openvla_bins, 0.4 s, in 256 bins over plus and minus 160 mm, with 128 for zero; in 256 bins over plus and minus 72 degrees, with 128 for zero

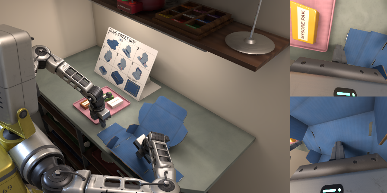R -24 262 1211, -31 45 84, 62 76 -18, 0. L -209 141 1354, 8 72 69, 70 45 -55, 0. Base. Camera 983, 0 -78 -63

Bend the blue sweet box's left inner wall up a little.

128 128 128 128 128 128 1 135 136 129 128 128 128 1 128 128 128
